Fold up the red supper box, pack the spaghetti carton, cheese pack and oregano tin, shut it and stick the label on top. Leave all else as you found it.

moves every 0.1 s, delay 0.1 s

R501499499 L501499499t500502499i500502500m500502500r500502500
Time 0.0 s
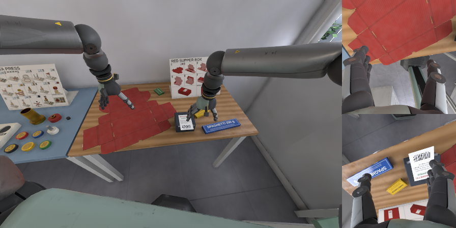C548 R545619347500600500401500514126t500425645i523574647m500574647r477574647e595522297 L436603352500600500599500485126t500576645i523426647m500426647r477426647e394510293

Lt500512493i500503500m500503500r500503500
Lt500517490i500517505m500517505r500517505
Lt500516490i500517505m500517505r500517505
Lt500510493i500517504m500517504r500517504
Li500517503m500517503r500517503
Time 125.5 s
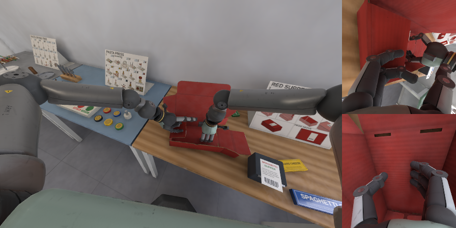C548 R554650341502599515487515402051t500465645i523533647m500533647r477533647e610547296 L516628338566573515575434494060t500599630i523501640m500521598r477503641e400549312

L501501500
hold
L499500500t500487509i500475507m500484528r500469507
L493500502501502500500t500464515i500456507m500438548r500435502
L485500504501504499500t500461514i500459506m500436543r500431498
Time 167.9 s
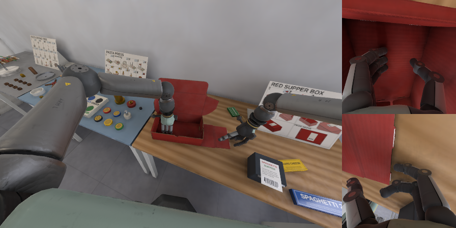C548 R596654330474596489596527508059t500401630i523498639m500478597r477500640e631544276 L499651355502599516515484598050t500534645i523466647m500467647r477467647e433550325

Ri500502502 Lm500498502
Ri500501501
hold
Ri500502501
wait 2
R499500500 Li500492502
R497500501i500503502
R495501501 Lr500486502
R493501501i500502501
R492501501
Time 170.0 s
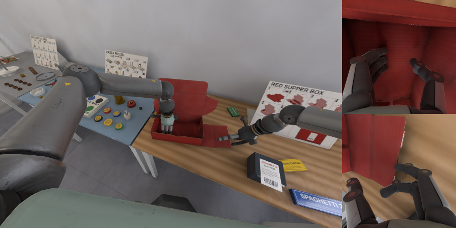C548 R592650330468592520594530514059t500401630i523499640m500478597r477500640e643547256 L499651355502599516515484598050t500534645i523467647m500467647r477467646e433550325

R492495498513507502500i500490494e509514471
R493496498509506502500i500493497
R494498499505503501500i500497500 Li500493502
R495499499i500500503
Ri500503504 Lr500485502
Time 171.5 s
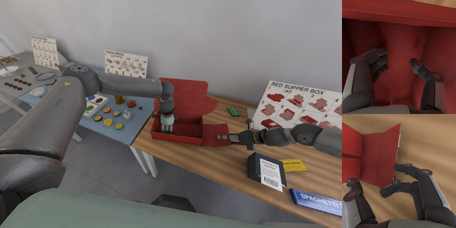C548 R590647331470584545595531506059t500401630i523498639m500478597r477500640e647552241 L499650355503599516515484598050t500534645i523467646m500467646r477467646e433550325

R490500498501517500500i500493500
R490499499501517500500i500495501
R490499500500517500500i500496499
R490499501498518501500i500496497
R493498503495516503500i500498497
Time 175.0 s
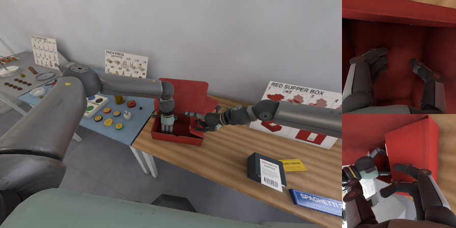C548 R537627342440572534572568483059t500401630i523499640m500478597r477498640e635549271 L499651355503599515515485598050t500534645i523466646m500467646r477467646e433551325

Rr500508504
Rr500507502 Lm500498502
Rr500505501 Li500496502
Rr500502499
Rt500506504i500512504m500506514r500516503
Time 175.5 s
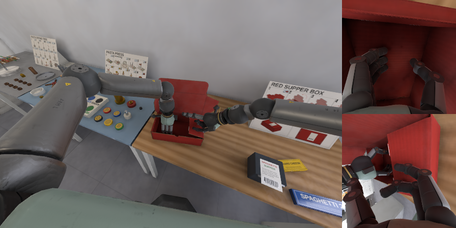C548 R536627342441574533573566484059t500401630i523499640m500478597r477502642e634548273 L499651355503599515515484598050t500534645i523467646m500467647r477467647e433551325

R505501500501499500500t500529514i500548507m500555548r500553505
R512500500501497501500t500542514i500547506m500569546r500558503
R525500500501494501500t500531509i500535502m500564527r500560494
R540502500501491501500t500518503i500522499m500538505r500551490
R550505500501490502500i500514499m500518500r500550489 Lr500483501
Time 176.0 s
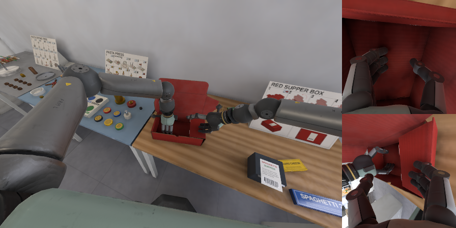C548 R541626342438572531573567489086t500435645i523543648m500538647r477536646e637548269 L500651355503599515515484598050t500534645i523467647m500467647r477467647e434551325

R551508500501490503500m500514499r500545489 Lm500497501
R546504500502491504500t500502500i500503499m500505499r500527490
R542499497502494504500r500488506e510500480
R539497495502496505500r500477508e509500481 L498514496
R537497494501498505500r500474509e507500483
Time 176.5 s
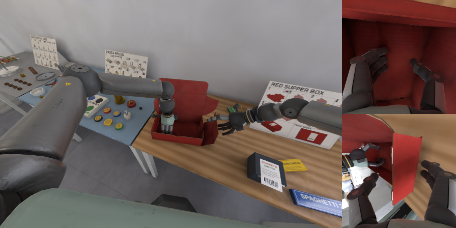C548 R567627341430568522570571501097t500442645i523557647m500557646r477583638e643549256 L499651354502599515515485598050t500534645i523466647m500467647r477466646e433550325

R536498494501499505500 Lr500484502
R533499494501499505500r500492502
R523503495500499505500
R512507497500499505500 L499514497m500497501
R502511499501499505500 Li500495501
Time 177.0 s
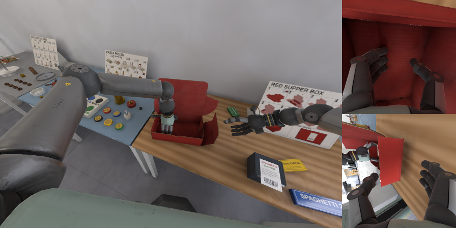C548 R585626338423560522563578505097t500442645i523557646m500557646r477557646e646550248 L499651355502599516515484598050t500534645i523467647m500467647r477466646e433551325

R495514500501499505500
R491514500501499505500 Lr500485502
R488511501501500504500
R483508502501500502500
R478504502501500501500
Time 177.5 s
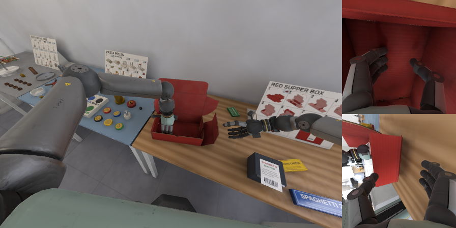C548 R582633337418553522555583507097t500442645i523557646m500557646r477557647e645555250 L499651354503599515515484598050t500534645i523467646m500467646r477466646e433551325

R476502503501500501500
R476502503501500501500
R476501503501500501500 Lm500496502
R475501503501500501500
R475501504
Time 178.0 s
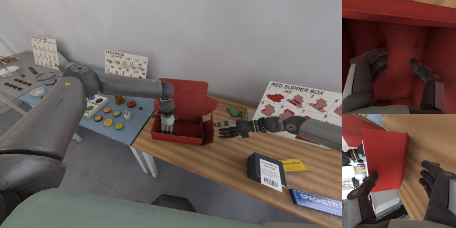C548 R570634339416550522553584509097t500442645i523557646m500557646r477557647e644558254 L499651355503599515515484598050t500534645i523467646m500467646r477466646e433551325

R475502503501500501500
R476501503 Lr500486503
R478501503501500500500
R480501503502500500500e495500511
R482501502502500500500e496499508
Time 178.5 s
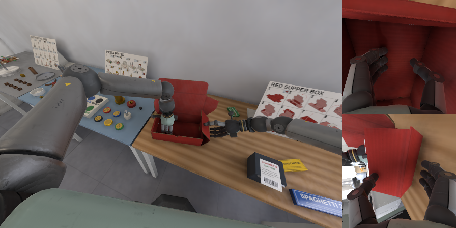C548 R557635340416549523552585511097t500442645i523557646m500557646r477557647e641560259 L499651355503599515515484598050t500534645i523467647m500467647r477466647e433551325

R484500502 Li500496501m500496501r500486502
R484501501501500499500
R486500501502500499500
R488500501t500499500
R492500501 Lr500487502
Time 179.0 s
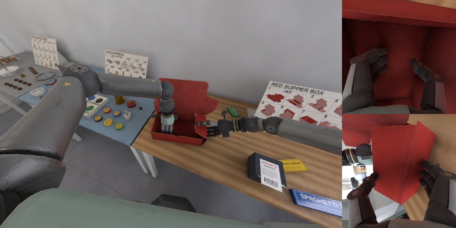C548 R549635341416549524552584513097t500442645i523557646m500557646r477557647e640560262 L499651354503599515515484598050t500534645i523467647m500467647r477466647e433551325

hold
Rt500501500i500499501
Rt500501500m500499501
Rr500499500
R498501500500500499500t500504500m500499500r500495500
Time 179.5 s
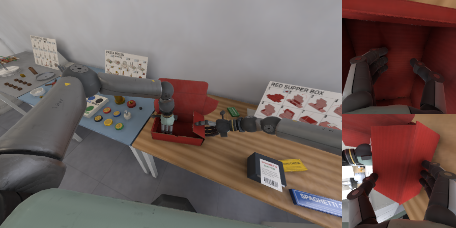C548 R547635341416549524553584513098t500442645i523557647m500557647r477557647e639561263 L499651355503599515515484598050t500534645i523467647m500467647r477466647e433551325

R497502501500501497500t500505500i500500499m500501500
R495504501500502493500m500501500r500495500
R494505502499503489500i500501500r500500501
R494505502499503486500t500503500r500501500 Lr500487502
R494506502499504485500
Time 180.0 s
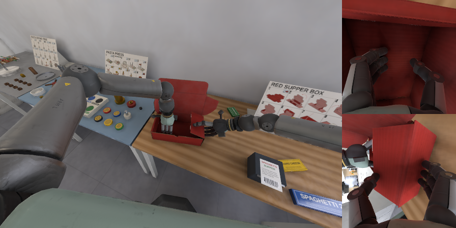C548 R545637342424559527564576511095t500445645i523558646m500557647r477553647e638558265 L499651355503599515515484598050t500534645i523467647m500467647r477466647e433551325

R494506502499504485500t500501500i500497500m500499500r500499500 Lr500488502
R496506501499504486500t500503500i500496500m500497500r500497500
R497506502499504488500i500496500r500496500 Lm500495501
R498506502499503489500t500504500i500497500m500497500
R499506502498503489500i500497500m500497500r500497500
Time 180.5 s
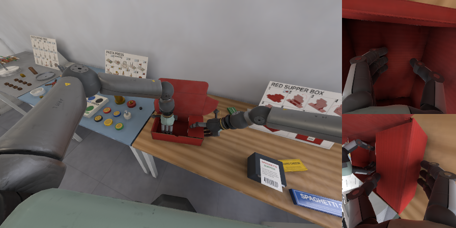C548 R544641343443577531581558505090t500448645i523554646m500555647r477551646e634554272 L499651354503599515515484598049t500534645i523467646m500467647r477467647e433551325

R499506501498503489500t500504500
R499506501498503490500i500497500m500498500r500498500
R499506501499503491500t500504500m500498500r500497500
R500504502499502492500i500497500m500497500
R501503501499501493500t500504500r500497500
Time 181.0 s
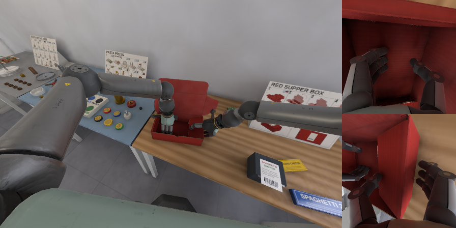C548 R544644343460586531590543499083t500451645i523551646m500552647r477548646e629550280 L499651354503599515515484598049t500534645i523467646m500467647r477467647e433551325

R502504501499502494500t500504500i500497500m500497500
R502504501499502495500t500505500r500498500e491494509
R502504501499502495500i500497500m500497500r500498500
R502504501499501495500t500505500r500497500 Li500496502
R502504501499501495500t500505500i500498500m500498500 Lm500494501r500488502
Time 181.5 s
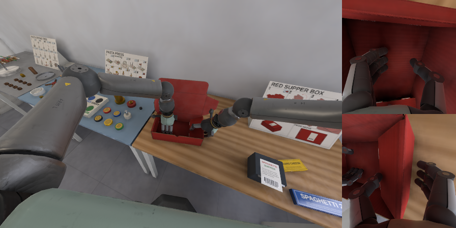C548 R545646344469590530594533496078t500453644i523547646m500548647r477545646e624547285 L499651354503599515515484598049t500534645i523467646m500467647r477467646e433551325

R502503501499502495500t500506500i500498500m500498500r500497500
R502503501499502495500i500498500m500498500
R502503501499501495500t500506500i500497500m500497500r500497500
R502503501500501496500t500506500i500496500m500496500r500497500
R503502501500501497500t500506500i500496500r500497500
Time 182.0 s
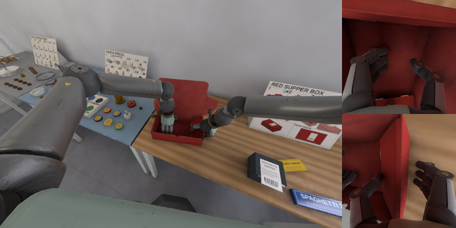C548 R546647344478593530597525494071t500456644i523544646m500545647r477541646e620546288 L499651354503599515515484598049t500534645i523467647m500467647r477467646e433550325

R503502500499501497500t500506500i500497500m500497500r500497500 Lr500489502
R502502500499501497500t500506500i500497500m500497500r500497500
R502502500500501498500t500507500i500497500m500497500r500497500
R503501500m500497500r500497500
R503501500500500499500t500506500i500497500m500497500r500497500 Li500495501
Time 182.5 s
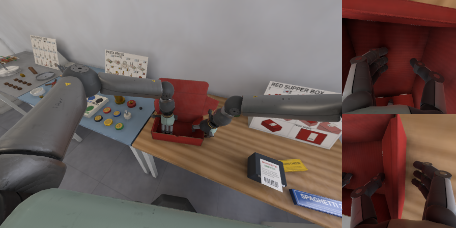C548 R548648344482594530597521492063t500460645i523539646m500541647r477537646e618545290 L500651354503599515515484598049t500534645i523467647m500467647r477467646e433550325

R503501500t500507499i500497500m500497500r500497500
R502501500500501498500t500509499i500496500m500496500r500496500 Lm500493501
R502501500499502496500t500510499i500496500m500496500r500496500
R501501501499502493500t500510499i500495500m500495500r500495500
R501502501499502492500t500511498i500495499m500495499r500495499
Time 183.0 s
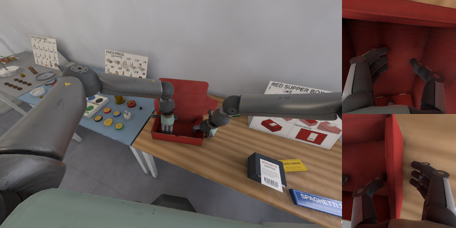C548 R549649344487595529598516490053t500465645i523535646m500536647r477532647e616545291 L499651354503599515515484598050t500534645i523467646m500467646r477466646e433550325

R500504501498503490500t500511498i500494499m500494499r500494499
R500507501498503489500t500511498i500494499m500494499r500494499
R500510500498503489500t500511498i500494499m500494499r500494499
R501513500498504488500t500511498i500495500m500495500r500495500
R503514499498504489500t500512498i500496500m500496500r500496500 Li500495502
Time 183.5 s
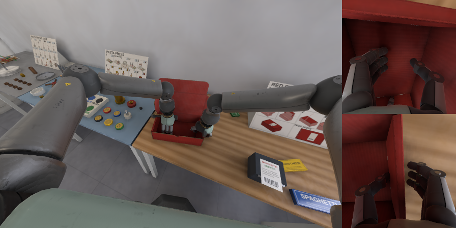C548 R548651344506596527599498485037t500473643i523526645m500527645r477524645e604543299 L500651355503599516515484598050t500534645i523467646m500467646r477466646e434551325

R505513499498503491500i500497500m500497500r500497500 L498515497
R506513499498501494500
Rt500507500i500500501m500501500r500498500 Li500495502r500490503
Ri500499500m500499500r500498500
hold
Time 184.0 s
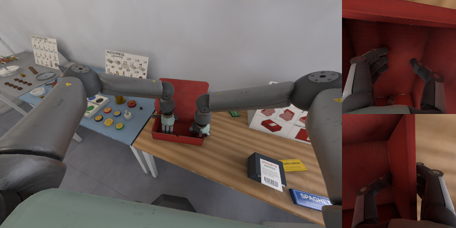C548 R547651345515595526598489483030t500477642i523523646m500525645r477521645e595544304 L500651355503599516515484598049t500534645i523468646m500468646r477467646e434551326

Rr500498500 Li500494502
Rt500507500 Lm500492502
Ri500499500 Lr500488502
Li500493502
Rm500499500
R509512498499501499500
R510510497499500502500r500497500 Li500493502
R510507497500498507500 L499515498
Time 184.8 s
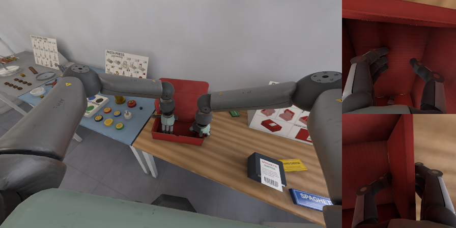C548 R548651345513596526598491483029t500476643i523522645m500523645r477521645e596544304 L500651355503599515515484598050t500534645i523468647m500467647r477467647e434551326

R510503497501496511500
R509500497502495515500 Li500493502
R507496497502495517500t500511497
R506495497502497513500t500513497i500499500m500499500 L499514497
R504496498t500515496i500497500m500498500r500499500
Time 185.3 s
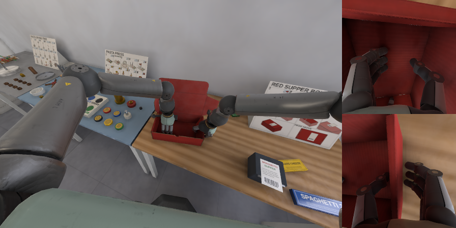C548 R549650344487595529598516490032t500472645i523522645m500522645r477518645e614545293 L500650354503599515515485598050t500534645i523467647m500466647r477466647e434550325

Rt500516496m500497500r500498500
Rt500516495i500496499m500497499r500497499
Rt500516495i500496499m500496499r500496499 Lm500494501
R500500500t500517494i500496499m500496499r500495498 Li500494501r500491502
Rt500517494i500496499r500494499
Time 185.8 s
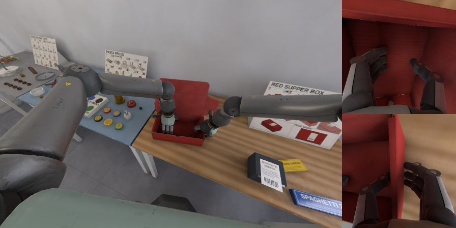C548 R549649344485594529598519491024t500477645i523518645m500518645r477517645e618546290 L500650354503599515515484598051t500534645i523466647m500466647r477466647e434550325

Rt500518493i500495499m500496499r500493498 Lm500495501
Rt500518493i500494499r500492498
Rt500519492m500495499r500491497 Lr500492502
Rt500520492i500493498
R502499499500500501500t500521492m500495499r500491497
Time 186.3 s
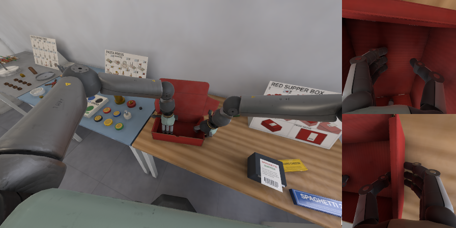C548 R548649344485594529598518491022t500478644i523518645m500518645r477517645e617546291 L500650354503599515515484598051t500534645i523467647m500466647r477466647e433551325

R505497499501499503500t500522491i500492497m500494498r500490497 Lm500496501r500492501
R505497499500500500500t500522491m500494498r500490497 Lr500493501
R502499500499502494500t500522490i500491497m500493498r500489496
R500501501498503489500t500522490i500492498m500494499r500490497
R499503501498504487500i500492498m500494499r500489497 L495514498r500493502
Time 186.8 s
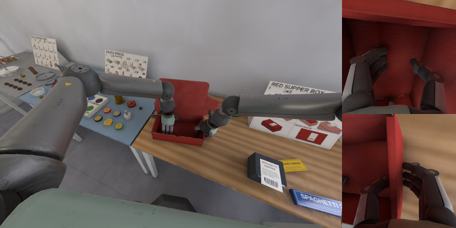C548 R549649343490595529598514490014t500483643i523514644m500514644r477513645e616546291 L500651354503599515515484598051t500534645i523467646m500466646r477466646e433551325

R499508501498504487500t500521490i500491497m500493498r500489496
R500513501498504487500t500521491i500490497m500492497r500488495 Lm500496502r500493502
R501516501498503488500i500489496m500491496r500487494 L496515499r500493502
R500518501498503491500t500518492m500492498r500489496 L496516499r500493502
R500515500498502494500i500491497
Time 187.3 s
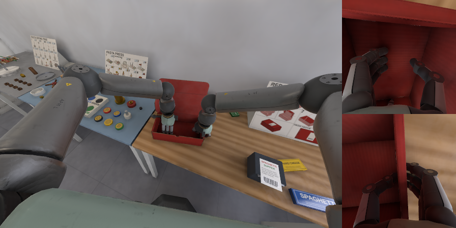C548 R549651345513595527598491483004t500491640i523513644m500512643r477511644e599544302 L500651355503599516515484598050t500534645i523467646m500467646r477467646e434551326

R501515500
hold
R502515500499500500500
hold
Li500492502
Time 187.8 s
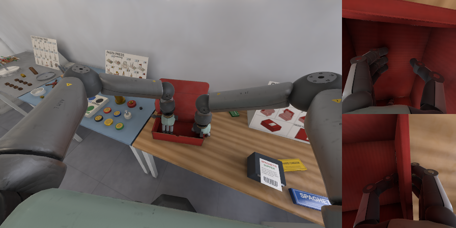C548 R549652345518595526597486482003t500492639i523514644m500513644r477512644e594545305 L500651355503599516515484598049t500534645i523468646m500467646r477467646e434551326

hold
hold
R502513500499500502500t500510496i500493498m500494498r500492498 Li500491502r500492502
R502511500499500503500t500503499i500498500m500498500r500497500
R502507500500499505500t500499500i500501500m500501500r500500501
R502503500500498506500r500501500 Lm500494502
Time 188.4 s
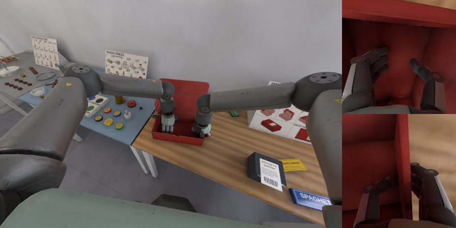C548 R549651345516595525598489482005t500492639i523514645m500514645r477513644e595544304 L500651355503599515515484598049t500534645i523468646m500467646r477467646e434551326

R502498499501498507500t500499500m500501500 Li500490502
R501494499501498507500i500501500m500501500r500501500
R500493500501499505500t500498500i500503500m500503500r500503500 L495514498
R498494500501499504500t500491502i500508501m500508501r500509501
R497495500t500482504i500512502m500512502r500513502
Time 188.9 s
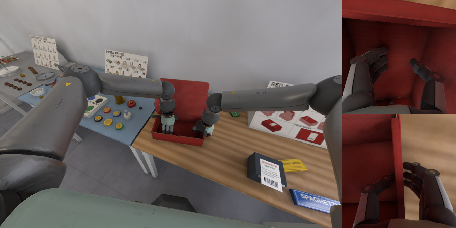C548 R549649344505596527599499485011t500487640i523517645m500516645r477515644e603543299 L500650354503599515515485598050t500534645i523467647m500466646r477466647e433551325

R497497500t500480504i500512502m500512502r500512502
R497497500t500487503i500508501m500508501r500509501 Lm500496502
R498495500 Lr500494502
R499486499501499502500i500502500m500502500
R500477499502499504500
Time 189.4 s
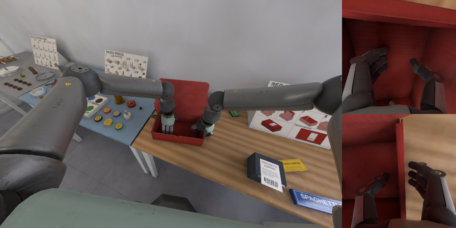C548 R548646344503596528599501486043t500469645i523529647m500529647r477530646e605542298 L500651354503599515515484598050t500534645i523467647m500466647r477466647e433551325

R501470499503499505500t500499500m500501500e517483486
R502466499504498505500 Lr500494502
R503465499504498506500
R507470498502499508500 Lr500494502
R516478498500499512500
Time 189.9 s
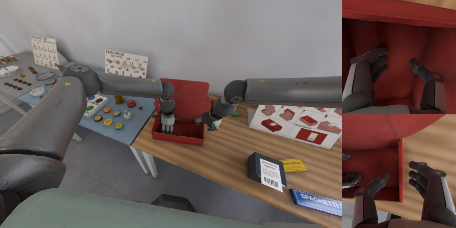C548 R550628343492594534599512489044t500468645i523530647m500530647r477530646e615534290 L500650354503599515515484598050t500534645i523467647m500467647r477467647e433550325

R524488497499500515500
R529494496498500517500
R532496496497500518500
R532497497496501519500
R531499498496501519500
